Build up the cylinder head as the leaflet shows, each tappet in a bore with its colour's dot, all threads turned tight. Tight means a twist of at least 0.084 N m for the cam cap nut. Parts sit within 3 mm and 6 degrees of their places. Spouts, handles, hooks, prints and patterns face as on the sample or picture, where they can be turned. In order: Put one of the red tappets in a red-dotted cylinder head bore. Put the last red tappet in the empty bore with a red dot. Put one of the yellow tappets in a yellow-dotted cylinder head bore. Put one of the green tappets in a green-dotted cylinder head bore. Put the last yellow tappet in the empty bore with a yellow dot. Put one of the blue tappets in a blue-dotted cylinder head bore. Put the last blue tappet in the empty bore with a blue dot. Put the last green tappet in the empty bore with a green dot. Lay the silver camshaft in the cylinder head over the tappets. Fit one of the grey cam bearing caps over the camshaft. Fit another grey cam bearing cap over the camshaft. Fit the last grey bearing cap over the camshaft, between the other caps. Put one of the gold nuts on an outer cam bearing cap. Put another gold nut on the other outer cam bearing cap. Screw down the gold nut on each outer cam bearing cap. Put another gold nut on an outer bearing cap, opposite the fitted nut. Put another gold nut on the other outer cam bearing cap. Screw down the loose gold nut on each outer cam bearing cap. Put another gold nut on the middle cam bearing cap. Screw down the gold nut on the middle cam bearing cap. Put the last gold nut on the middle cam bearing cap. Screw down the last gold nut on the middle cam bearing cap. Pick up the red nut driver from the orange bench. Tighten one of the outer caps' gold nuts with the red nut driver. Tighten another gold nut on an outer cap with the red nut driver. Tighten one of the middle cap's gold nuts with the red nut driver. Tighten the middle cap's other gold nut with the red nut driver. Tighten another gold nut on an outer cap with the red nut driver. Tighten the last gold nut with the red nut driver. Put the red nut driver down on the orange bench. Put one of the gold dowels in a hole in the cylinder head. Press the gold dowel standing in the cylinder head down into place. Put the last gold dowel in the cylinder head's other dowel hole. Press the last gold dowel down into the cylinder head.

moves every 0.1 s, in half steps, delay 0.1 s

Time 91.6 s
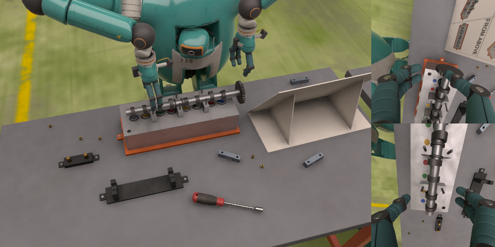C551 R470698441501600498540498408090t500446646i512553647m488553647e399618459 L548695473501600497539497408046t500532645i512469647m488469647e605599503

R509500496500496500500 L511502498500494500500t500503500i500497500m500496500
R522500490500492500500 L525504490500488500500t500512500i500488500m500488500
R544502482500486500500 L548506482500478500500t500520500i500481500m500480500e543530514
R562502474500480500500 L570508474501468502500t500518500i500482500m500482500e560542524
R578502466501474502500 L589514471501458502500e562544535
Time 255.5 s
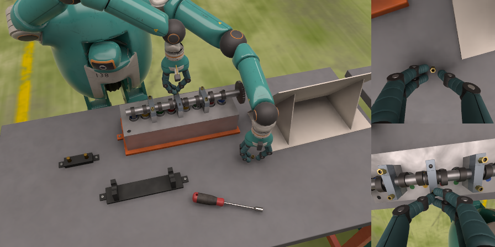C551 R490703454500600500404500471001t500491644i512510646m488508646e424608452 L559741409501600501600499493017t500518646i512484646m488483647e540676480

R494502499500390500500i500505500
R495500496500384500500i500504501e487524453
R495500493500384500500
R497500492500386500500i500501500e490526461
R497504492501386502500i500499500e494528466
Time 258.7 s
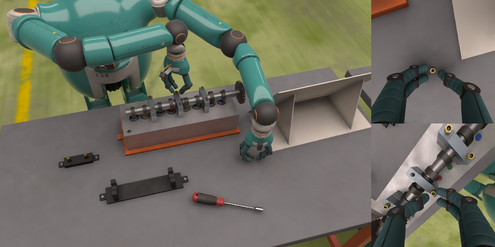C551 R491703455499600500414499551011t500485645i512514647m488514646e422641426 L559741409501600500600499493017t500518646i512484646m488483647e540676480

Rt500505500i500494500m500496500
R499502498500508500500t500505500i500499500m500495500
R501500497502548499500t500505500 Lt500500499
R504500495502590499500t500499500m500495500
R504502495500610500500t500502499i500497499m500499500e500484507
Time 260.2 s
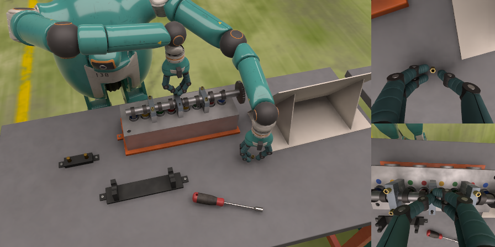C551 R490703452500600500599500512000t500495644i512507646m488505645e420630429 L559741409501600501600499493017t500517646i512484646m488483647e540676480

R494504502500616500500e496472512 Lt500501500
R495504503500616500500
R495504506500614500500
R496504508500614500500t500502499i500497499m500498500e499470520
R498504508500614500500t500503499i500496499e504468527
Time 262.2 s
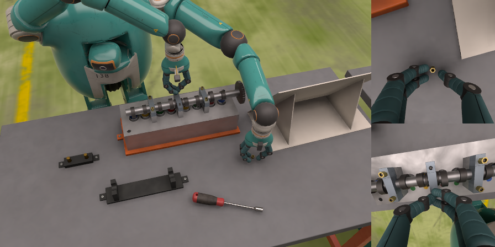C551 R490703453501600500401500484000t500497643i512505645m488504645e425607455 L559741409501600501600499493017t500518645i512484646m488484646e540676480

L498500501500502500500
L498502501500504500500
L499502503498506501500
L498504504498506501500
hold
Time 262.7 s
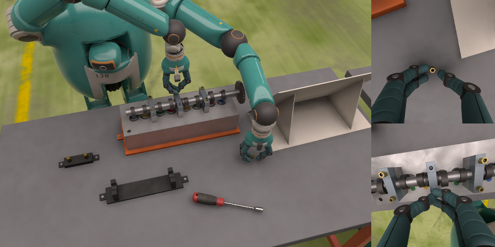C551 R490703453501600499401501484000t500497643i512505645m488505645e425607455 L559741409501600500599499489017t500517645i512484646m488484646e540676481

L498504504500504500500
hold
L499504503
L499504503501500502500m500499501
hold
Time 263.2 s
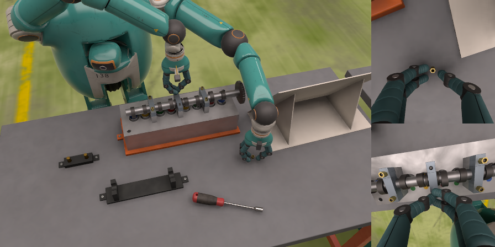C551 R490703453501600499401501484000t500497643i512505645m488505645e425607455 L559741409501600500599499487017t500518645i512484646m488484646e541676481

Lt500500501
hold
Lt500497500i500502500m500503500
Rt500499500i500499500m500500499 Lt500495500i500504501m500505500
Rt500492502i500506501m500506501 Lt500494500m500505500
Rt500486502i500510501m500511501 Lt500495500i500505500m500505500
Ri500512502m500510502 Lt500495500i500505500m500505500
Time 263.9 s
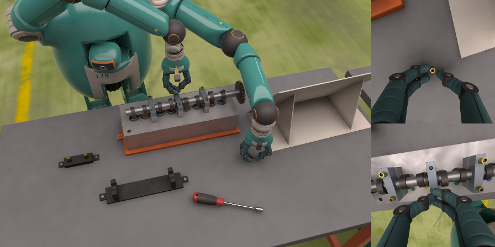C551 R490703453501600499401501484000t500493644i512506645m488508645e425607455 L559741409501600500599499487009t500513646i512487647m488488647e541676481

R496502512i500513502m500507501 Lt500495500i500505500m500505500
R498500504500498500500i500508501 Lt500499500i500501500m500505500
R500500500i500502500 Lt500498499i500502499m500501499
Ri500499500
R502498499i500498500 L500500500
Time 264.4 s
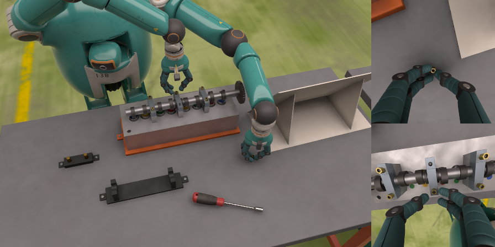C551 R490704455500600500401500483017t500483645i512519647m488516647e425607456 L559741409501600500599499487002t500511646i512490647m488494646e540676481

R500492500i500498500 L498494501
R493484497500496500500e488492489 L491482504500498500500
R486478493500490500500e481492476 L481468508500496500500
R470478484500478500500 L462460516500492500500
R451484475501466502500 L442458525501490502500
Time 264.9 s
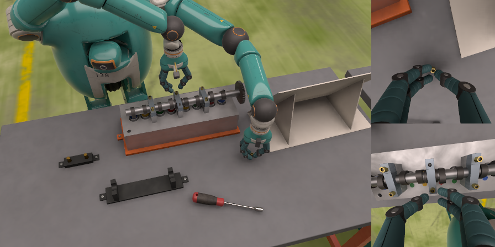C551 R488700454500600500403500478016t500483645i512517647m488516647e421605452 L556736410501600500599499490003t500511646i512489647m488493646e543673484

R433486466500454500500 L430446533501486502500
R420490460500446500500 L423442536501484502500
R415492456500442500500 L417444537500484500500
R415492456499440503500e423486451 L414446537501484502500e509488513
R415492456499440503500e421490455 L417444537501484502500e509480513
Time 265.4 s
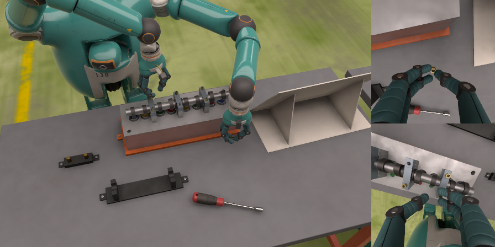C551 R468696444501600500423501436016t500483645i512517647m488517647e401599438 L535722419501600500600499503003t500511646i512489647m488493646e549668493

R415492456498442501500e412496453 L417444537501482502500
R415494456500442500500e411504454 L417442537501482502500
R419494459501444502500e416506463 L415442536501484502500e499484498
R434494467499454503500 L415444536501484502500e497476488
R450498476499466503500 L417450537501484502500e496460483
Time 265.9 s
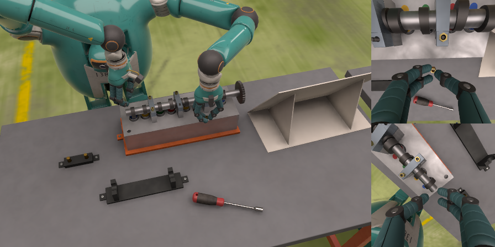C551 R446694433500600501467501406016t500483645i512517647m488517647e378600427 L513706430501600499598500519003t500511646i512489647m488493646e549662493

R473494485500480500500 L426454533501484502500e493456486
R488498493500490500500 L435470529501486502500e490464485
L453488520501492502500e492472488
R500502500 L473500514501494502500e494480495
L487504506
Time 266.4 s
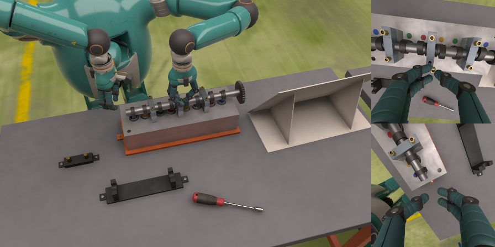C551 R440694430500600500481501402016t500483645i512517647m488517647e374601426 L496699438500600500595500530003t500511646i512489647m488493646e547652490

hold
L500506500
hold
hold
hold
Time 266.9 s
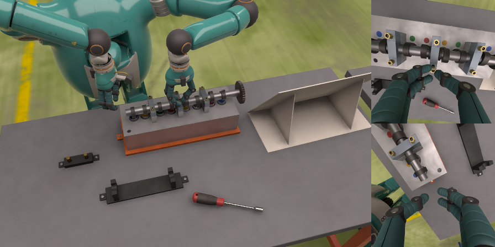C551 R440694430500600500480500402016t500483645i512517647m488517647e374600426 L495699438500600500595500531003t500511646i512489647m488493646e547652490

L500502500
L499504498502500499500
L499508498
L499510498
L500512500
L500512500
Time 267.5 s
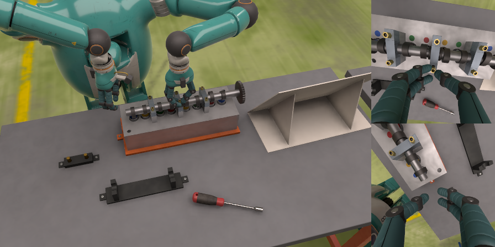C551 R440694430500600500480500402016t500483645i512517647m488517647e374600426 L495701438500600500595500531003t500511646i512489647m488493646e547653490

L500508500
L500504500
hold
hold
hold
L497500499499546498500t500496499i500504499m500501500
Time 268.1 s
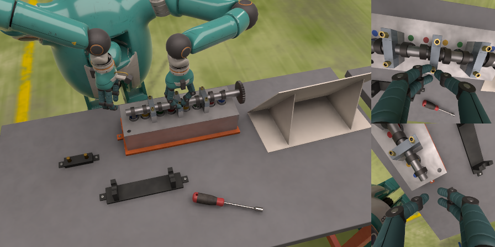C551 R440694430500600500480500402016t500483645i512517647m488517647e374600426 L495702438500600500595500531003t500511646i512489647m488493646e547654490

L496500501499592498500t500497499i500503499
L494500502500608500500i500504499
L494502502500610500500i500504498
L495502503500610500500t500496498i500505498m500501499
L495500503500610500500t500495498m500502499
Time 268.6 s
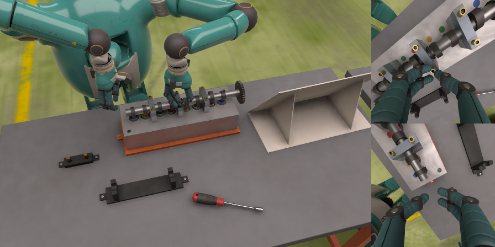C551 R440694430500600500480500402016t500483645i512517647m488517647e374600426 L493702438501600500581499441002t500510646i512490647m488494646e546656489

L496500505500612500500
L499500506500612500500t500494497i500505498m500502499
L499500506500610500500
L499500506500610500500
L502500506500610500500t500494498i500506498e502500503
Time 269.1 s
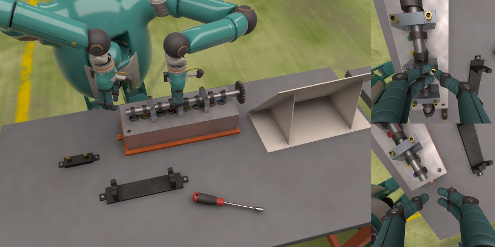C551 R440694430500600500480500402016t500483645i512517647m488517647e374600426 L493702439500600500491500400000t500510645i512490647m488496644e547658489

L503500508500610500500
L505500507500610500500
L505500504500610500500i500505498
L505500504500610500500
L507500503500610500500
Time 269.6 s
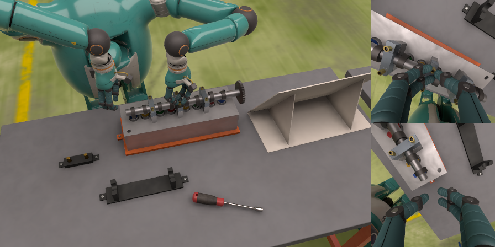C551 R440694430500600500480500402016t500483645i512517647m488517647e374601426 L493702440500600500410500456000t500510645i512490647m488496644e547660490

L507500503500610500500
L507500500498610501500e504482509
L506500498498610501500
L506500498500610500500e502490503
L505500497500610500500
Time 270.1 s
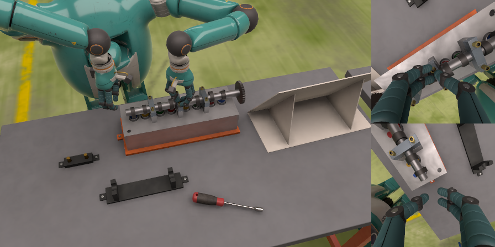C551 R440694431500600500480500402016t500483645i512517647m488517647e374601426 L495703440500600500416500554000t500510645i512490647m488496644e548658491

L504500495500612500500
L504500495500610500500
L504500495500610500500
L501500494498610501500
L500500493498610501500
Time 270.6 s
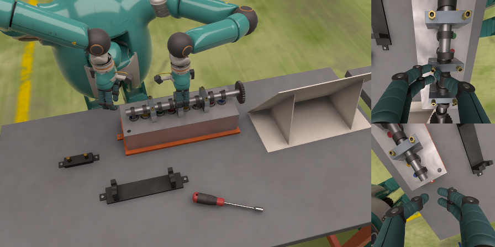C551 R440694430500600500480500402016t500483645i512517647m488517647e374601426 L496703439500600500503500600000t500510645i512490647m488496644e547660490

L498500494500610500500
L498500494500604500500e497500495
L498500497500566500500
hold
L500500500500504500500
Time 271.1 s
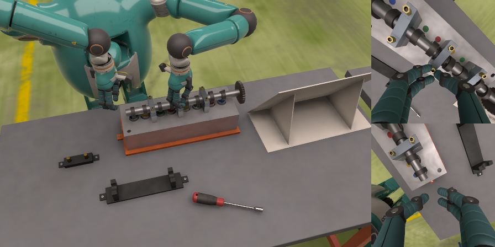C551 R440694431500600500480500402016t500483645i512517647m488517647e374601426 L495703438501600500567499574000t500510645i512490647m488496644e547661489

hold
hold
L500498500500498500500t500496498i500505498
L500498500500490500500t500499499i500502499
L501498502500452500500t500501500i500499500m500499500
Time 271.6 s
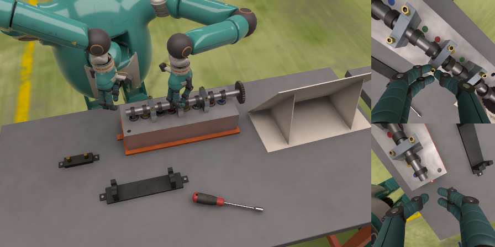C551 R440694430500600500480500402016t500483645i512517647m488517647e374601426 L495702438501600500565499576000t500510645i512489647m488496644e547661489

L501498504500410500500t500502500i500498500m500497500
L502498506500390500500t500503500i500496500m500496500
L502500506502386499500t500504500i500496500m500495500
L499500506502386499500
L498500504500384500500i500499500m500496501
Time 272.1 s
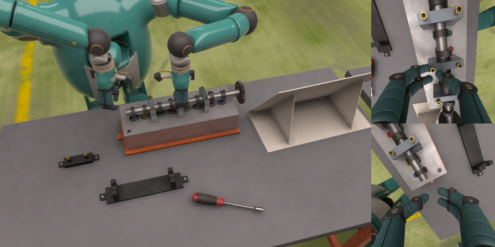C551 R440694430500600500480500402016t500483645i512517647m488517647e374601426 L496702440501600501476499597009t500514646i512485647m488491644e547659490

L496500505500384500500i500501500m500496502
L496500505500384500500i500501500m500496502e503488505
L495500503500384500500
L494500502500386500500
L493500500500386500500m500499500
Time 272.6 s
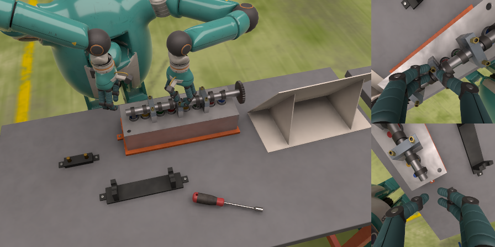C551 R440694430500600500480500402016t500483645i512517647m488517647e374601426 L494702441500600500403500525012t500515646i512486647m488487646e548657491

L494500499501384502500
L494500499501384502500m500499500
L496500498502384499500e497486499
L495500496502386499500
L497498495500386500500
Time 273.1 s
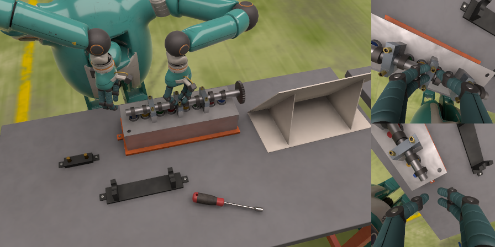C551 R440693431500600500480500402016t500483645i512517647m488517647e374600426 L493702440500600500432500427012t500515646i512486647m488486646e547655490

L499502496500384500500
L500500493500384500500
L500500493500386500500
L501500494502384499500
L502500496502384499500
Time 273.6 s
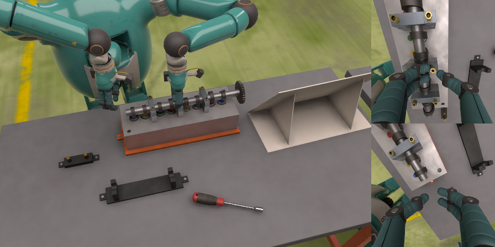C551 R440694430500600500480500402016t500483645i512517647m488517647e374600426 L493702439500600499532499405012t500515646i512486647m488486646e547653489

L502500496500386500500e500486500
L504500495500386500500
L505500497500384500500
L506498498500384500500
L506500501500394500500
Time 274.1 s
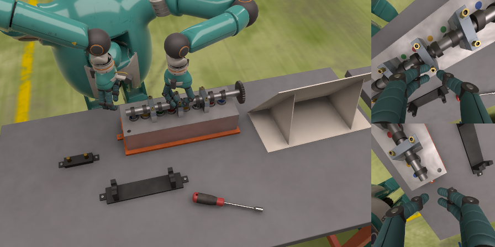C551 R440694430500600500480500402016t500483645i512517647m488517647e374601426 L494702438501600500599499483012t500515646i512486647m488486646e547651490

L503500501500432500500
hold
L500500500
hold
Lt500496500i500505500m500504500
L500502500501500502500t500495500
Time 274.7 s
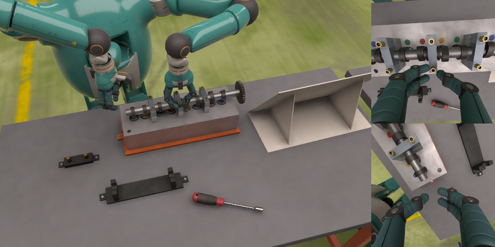C551 R440694430500600500480500402016t500483645i512517647m488517647e374601426 L494702438501600500599499513011t500514646i512487647m488486646e547650490

L502502499t500495500i500506500m500505500
L502502499i500501500m500505500
L500502500500508500500t500500499m500505500
L498502501500548500500t500501500i500501499m500505500
L496500501498590501500t500497499i500505499m500501500
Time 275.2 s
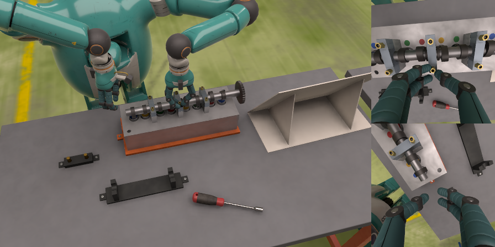C551 R440694431500600500480500402016t500483645i512517647m488517647e374601426 L494702438500600500600500499003t500512646i512488647m488494647e547651490

L496500501498610501500t500493498i500507498m500502499e499502498
L494500502497614499500t500490496i500509496m500503497
L495500503497616499500i500509496
L496500505500616500500i500510496m500503499
L496500505500614500500
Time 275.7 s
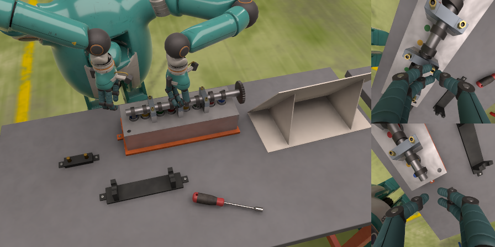C551 R440694430500600500480500402016t500483645i512517647m488517647e374601426 L493702438500600499548500412000t500509645i512490647m488497644e547653490

L499500506500614500500m500501500
L500500507498616501500
L500500507498616501500
L502500506499616498500e502502503
L503500505499616498500
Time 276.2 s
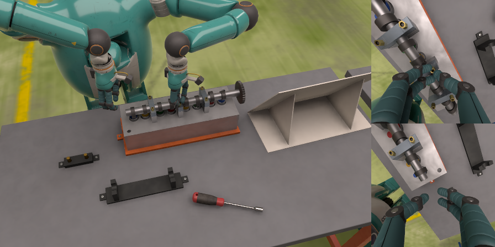C551 R440694430500600500480500402016t500483645i512517647m488517647e374601426 L493702440499600500446499416000t500509645i512490647m488498644e547655490

L505500504498616501500
L505500504498614501500
L507500503500614500500
L508500502500616500500
L507500500498616501500
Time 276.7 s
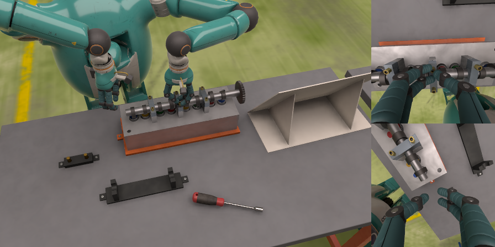C551 R440694430500600500480500402016t500483645i512517647m488517647e374601426 L494702441499600501400499507000t500509645i512490647m488498644e548658491

L506500498498614501500e501502502
L506500498498614501500
L505500497497616499500
L504500495497616499500
L503500493500616500500
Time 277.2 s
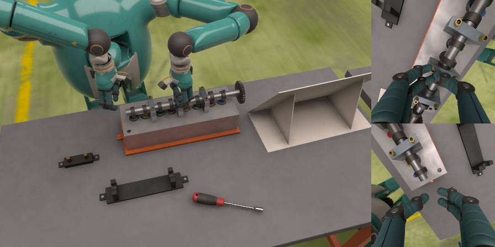C551 R440694430500600500480500402016t500483645i512517647m488517647e374601426 L495702440500600500459500591000t500509645i512490647m488498644e548659491

L503500493500616500500
L501500494498614501500
L498500494498614501500e498500497
L498500494498608501500
L499500496500568500500
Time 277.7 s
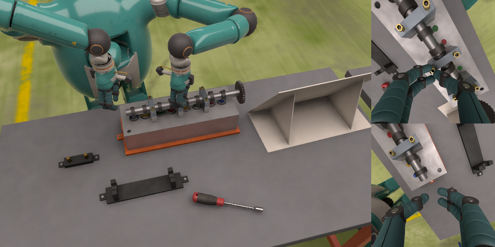C551 R440694431500600500480500402016t500483645i512517647m488517647e374600426 L496702438500600500559500581000t500509645i512490647m488498644e547661489

L499500498500524500500
hold
hold
Lt500494498i500507497
L500498500500490500500t500498499i500503499
L501498502500452500500t500501500i500499500m500499500
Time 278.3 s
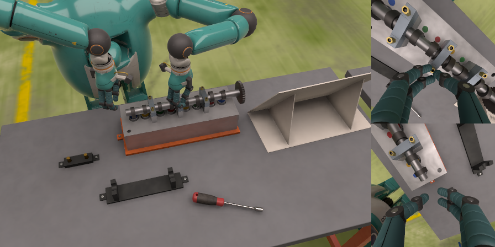C551 R440694431500600500480500402016t500483645i512517647m488517647e374601426 L495702438500600501566500575000t500509645i512490647m488498644e547661489

L502498503500412500500t500502500i500498500m500497500
L502498506500392500500t500503500i500497500m500496500
L500500507502386499500t500504500i500496500m500495501
L499500506502384499500t500505500i500497499m500493501
L499500506500384500500t500503500m500493501
